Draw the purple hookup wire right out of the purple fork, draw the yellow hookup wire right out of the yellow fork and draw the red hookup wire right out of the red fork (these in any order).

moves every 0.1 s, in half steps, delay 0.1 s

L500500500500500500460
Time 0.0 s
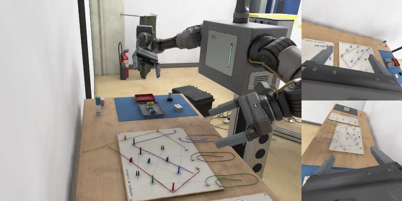C523 R498579525509549413414460469110e496573640 L542578394414548518507476597110e653577388

L490506504499504499460
L475514512494512494460
L455528523489520492460
L438540532484526487460
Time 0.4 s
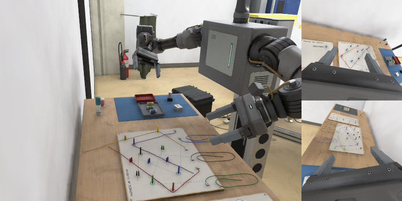C523 R498579525508549414414460469110e496573640 L539580395416551521511478597079e651575386

L430548538483530486460
L428550536483532486465
L431554536483532486500
L433556535481530487500e377308480
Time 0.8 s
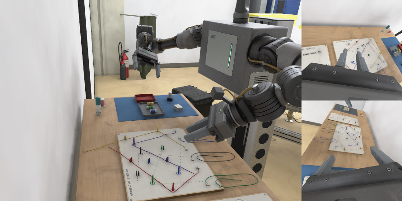C523 R498579525508550414414460469110e496573640 L525589402427561531529487595022e641553377

L431558539481530487500
L430558546484532487500
L428558547484534487500
L430562549484534487500
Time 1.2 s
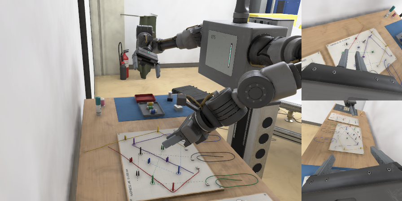C523 R498579525509550414414460469110e496573640 L512600410440571537548494588022e613522376

L433566552483534489500
L436572554484534490500
L441570552486532492500
L455562543489526492500
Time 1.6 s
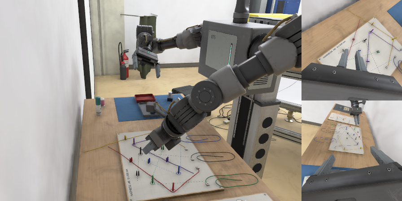C523 R498579525508550414414460469110e496573640 L499614420455580541566499575022e583517383

L468544530491518494500
hold
L496506504
hold
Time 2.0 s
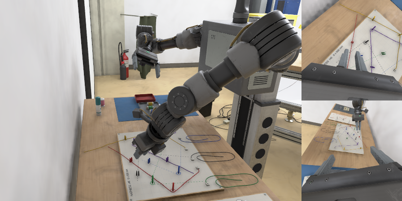C523 R498579525509549414414460469110e496573640 L493621425463583541574500567022e567520389

hold
L499508504494502494500
L494518509487502487500
L489524514479500482500
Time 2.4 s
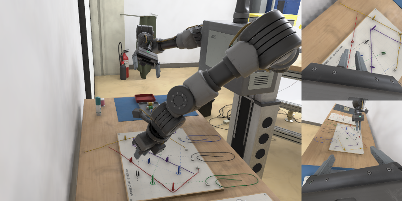C523 R498579525509550414414460469110e496573640 L493622425465585540574500567022e566520390

L489522511480498483500
L493514507489500489500
L499506501496500496500
hold
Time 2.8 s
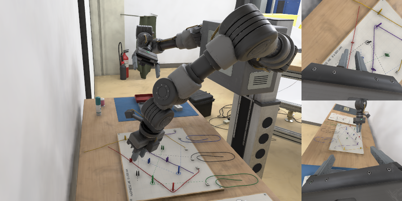C523 R498580526509549413414460469110e496573640 L491626427473591530574500567022e556518398

hold
hold
L501498499 B500500499
R500500503 L504500496 B500500497
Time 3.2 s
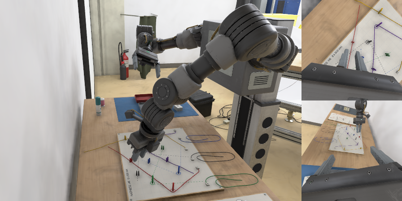C523 R498579525509549414414460469110e496573640 L491626427473591530574500567022e556518398

R500500506500502500500 L507500493500498500500 B500500493
R500500511 L508500491 B500500489
R499500516500504500500 L511498491500496500500 B500500485
R499500516 L515498487500496500500 B500500482
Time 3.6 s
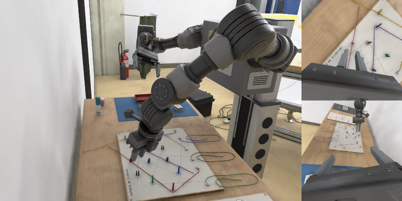C523 R498579529506550413413460471110e499572643 L490626428473591530575500566022e555517398

R500498511500504500500 L519500479500494500500e523502481 B500500480
R500498508 L523500472500494500500e529502477 B500500479
R500498506500502500500 L528500468500494500500 B500500478
R500500506 L531500466500492500500 B500500478
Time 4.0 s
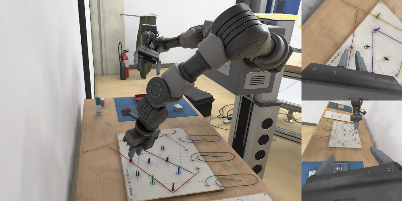C523 R498579538499550413411460479110e507572652 L488626431474591531576500565022e551518398

R501500506 L532500464500492500500 B500500477
L533500465500492500500 B500500478
R501500498 L532500464500492500500 B500500480
R499500494 L532500464500490500500 B500500483
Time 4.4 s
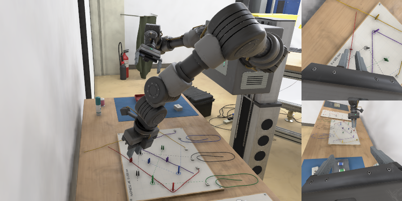C523 R498579546493549413410460485110e515572659 L487626432474591531577500564022e549517397

R500500490 L530500465500492500500 B500500486
R500500490500498500500 L527500468500492500500 B500500489
R500500490500496500500 L524500475 B500500492
R498500489 L518500481500496500500
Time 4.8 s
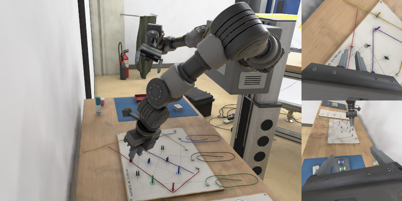C523 R499579549490549414409460487110e519572662 L489626430473591531576500565022e550517394

R499500487500496500500 L514500483500496500500
R499500487 L512500486
R499500490500498500500 L508500491500498500500
R499500494 L506500494
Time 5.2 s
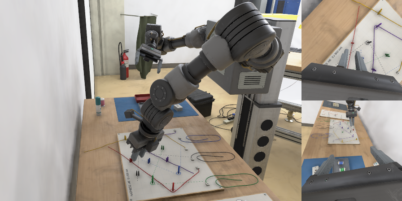C523 R498579547492549413409460486110e518573660 L491626427473591530575500566022e552517392

hold
hold
hold
L494512506493500493500
L489524512484500485500
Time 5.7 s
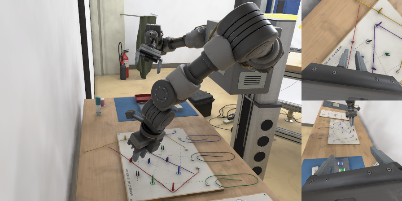C523 R498579546492549413409460485110e518573659 L492626427473591530574500567022e553517392

L487536516477500480500
L489538512477500480500
L497534505483500486500
L500526500
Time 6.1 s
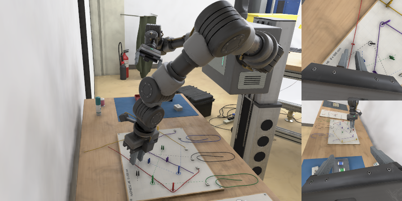C523 R498580547492549413409460486110e517573659 L490632429484597518574500567022e540516402

hold
L501506498500500500500
hold
hold
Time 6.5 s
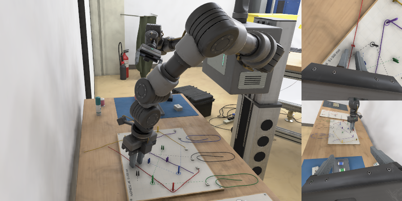C523 R499579546492549413410460485110e518573659 L490635429486598515574500567022e537517405

L501506498500500500478
hold
hold
hold
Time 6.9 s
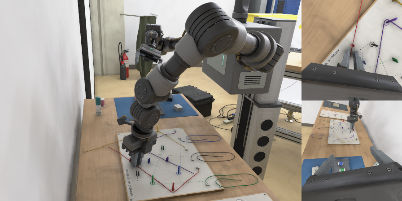C523 R499579547492549413409460486110e518573659 L490635429487598515574500567005e537517405

L501492496
L502468494
L503448492500490500500
L503442492500476500500
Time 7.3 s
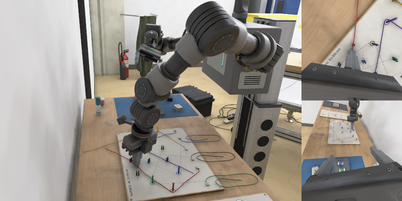C523 R498580546492549413409460485110e518573659 L490633429486598515574500567000e538516404

L498456489500468500500
L488474482500468500500
L486490481500476500500
L492498487
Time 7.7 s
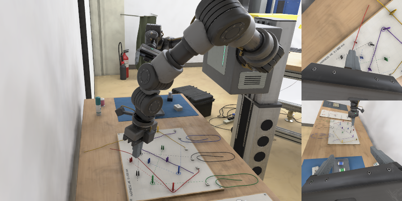C523 R498579547492549413409460486110e518573659 L489624426484598512561500579000e542510403

L498500496500496500500
hold
hold
L493500493500490500500
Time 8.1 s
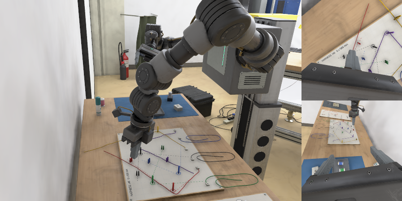C523 R498579546492549413409460485110e518573659 L488623425483598511556500583000e542510403

L488504485500480500500
L487514484500470500500
L488524489500464500500
L492532494500462500500
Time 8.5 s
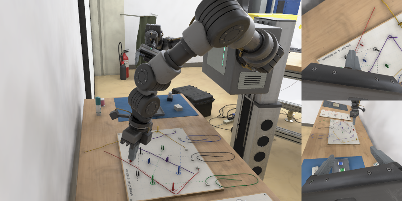C523 R498579546492549413409460485110e518573659 L487624423482598509546500589000e542511403

L494534498500466500500
L496538502500478500500
L497536505500490500500
L498524503
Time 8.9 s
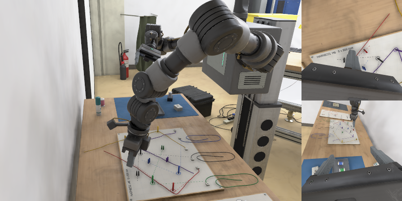C523 R498579546492549413409460485110e518573659 L485631422481598505526500597000e538516404

L500510500
hold
hold
hold
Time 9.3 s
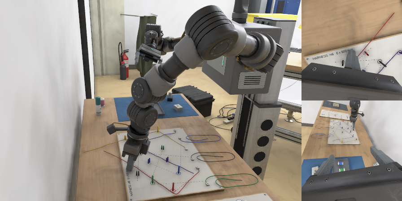C523 R498579546492549413409460485110e518573659 L485634422481598505525500597000e537519404

L499490502498510499522
L501480503498520499500
L503472507498530496500
L508476513498536496500
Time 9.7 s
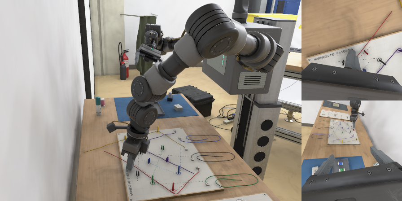C523 R498579546492549413409460485110e518573659 L485633423482598506531500595005e537517404

L511486519498540496500e499490504
L516500523498542496500e501508496
L514512519499540494500e494516498
L508522513499536494500e486518507
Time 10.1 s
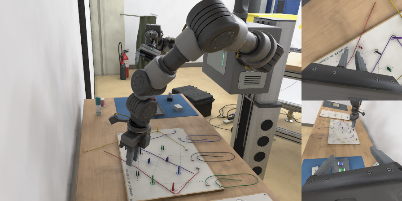C523 R498579546492549413409460485110e518573659 L487630426486599508554501584022e537515405

L504526505498522496500
L501526503498510499500
L502518501
hold
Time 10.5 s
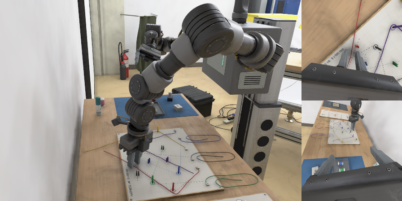C523 R498580546492549413409460486110e518573659 L488634428490599509568500574022e535518406

hold
hold
hold
L501504498500500500478
hold
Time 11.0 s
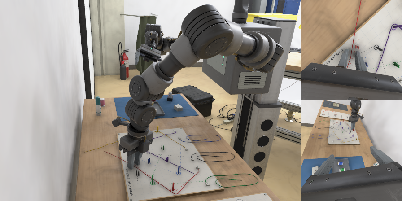C523 R498579546492549413409460485110e518573659 L488635428490599509568500573022e535519406

hold
hold
L498500499500496500500
L497490498500490500500
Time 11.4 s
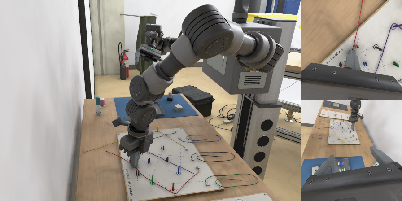C523 R498579547492549413409460486110e518573659 L488635428490599509568500573000e535519406

L496484495500482500500
L494482491500472500500
L492488487500466500500
L488494482500464500500
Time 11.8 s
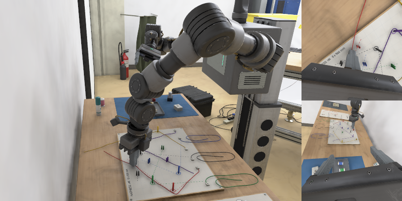C523 R498579546492549413409460485110e518573659 L488632427489599508559500581000e536517406

L488500482500464500500
L489506483500466500500
L492512487500470500500
L494514494499478502500
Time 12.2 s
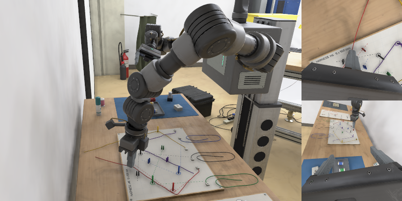C523 R498579546492549413409460485110e518573659 L485632424487599505538500592000e536518405

L498512499499488502500
hold
L500502500500498500500
hold
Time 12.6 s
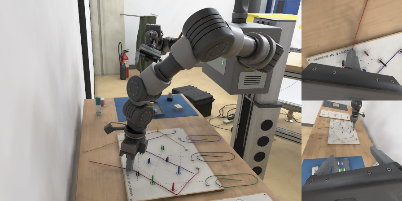C523 R498579546492549413409460485110e518573659 L485634423486599504528500596000e535520405

hold
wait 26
L500500500500500500522
hold
L500494500
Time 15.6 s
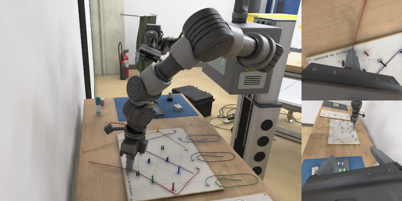C523 R498579546492549413409460485110e518573659 L485634423486599504528500596003e535520405

L500474500
L504450501502502501500
L521432504503508507500
L542428506507514514500
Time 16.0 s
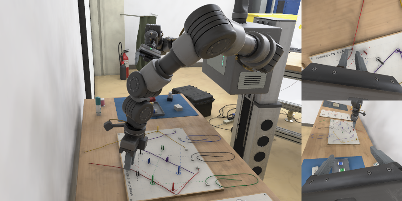C523 R498579546492549413409460485110e518573659 L485630423486599504528500596022e537517405

L571454509509520518500
L594484510512524522500
L605504512512524522500
L607506513512524522500
